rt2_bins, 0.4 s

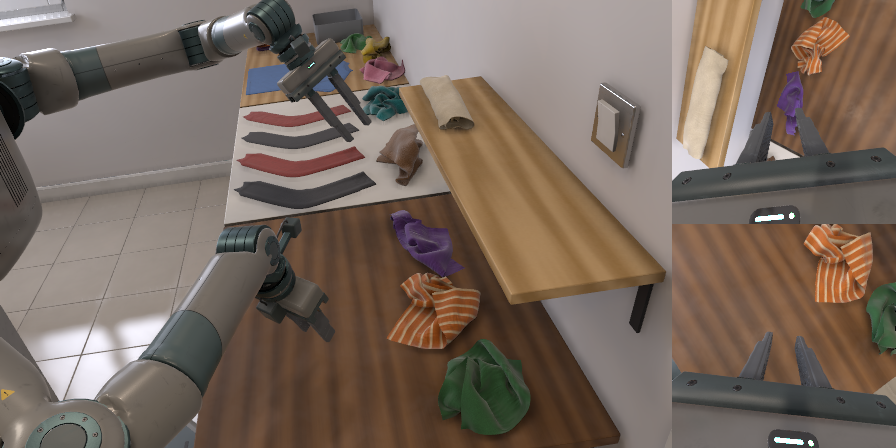R 600 -127 855, 26 30 -92, 75 -66 0, 39. L 730 195 1068, 51 -16 -84, -81 -41 -41, 39. Base. Camera 643 -810 1528, 2 83 -56, 99 -10 -11

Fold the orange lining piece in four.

0 155 135 124 126 130 114 181 124 104 64 99 158 147 181 128 128 128
